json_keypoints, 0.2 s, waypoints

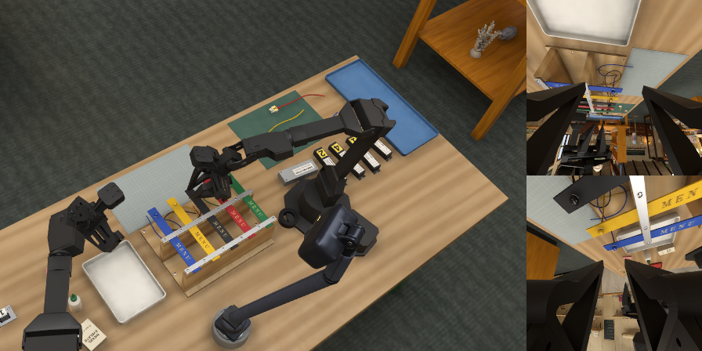R 287 -136 1007, 37 56 -74, -83 56 0, 25. L 352 72 991, -7 -58 -81, 99 -12 1, 66. Camera -257 546 2343, 27 -52 -81, -76 -63 15
{"right": {"points": [241.9, -202.6, 1095.8, 305.2, -148.2, 1006.7, 268.2, -123.2, 1006.9]}, "left": {"points": [359.9, 140.8, 1089.0, 394.6, 66.3, 991.5, 309.2, 77.0, 991.0]}}

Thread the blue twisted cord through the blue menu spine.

{"right": {"points": [232.6, -217.2, 1104.6, 296.1, -163.3, 1015.5, 259.7, -138.4, 1015.5]}, "left": {"points": [359.9, 140.7, 1088.9, 394.6, 66.2, 991.5, 309.2, 76.9, 991.0]}}
